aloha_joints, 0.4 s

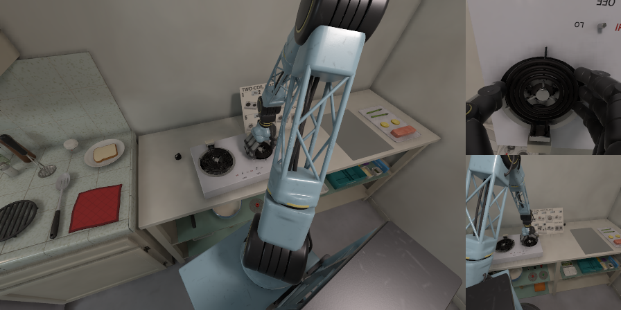R joints 52 29 16 123 -15 29 -102, 484 -336 96, 2 -1 -100, 21 98 -1, 109, tips 0 -67 176, 30 53 178, 0 65 178, -30 62 178. Torso joints 555. Camera 4 161 842, 54 -36 -76, -55 -83 0
[0.900, 0.507, 0.272, 2.140, -0.270, 0.507, -1.781, 0.71, 0.000, -0.067, 0.176, 0.030, 0.053, 0.178, 0.000, 0.065, 0.178, -0.030, 0.062, 0.178, 0.555]

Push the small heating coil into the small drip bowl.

[0.904, 0.508, 0.273, 2.142, -0.269, 0.499, -1.784, 0.62, 0.000, -0.040, 0.175, 0.030, 0.044, 0.178, 0.000, 0.047, 0.178, -0.030, 0.043, 0.177, 0.554]
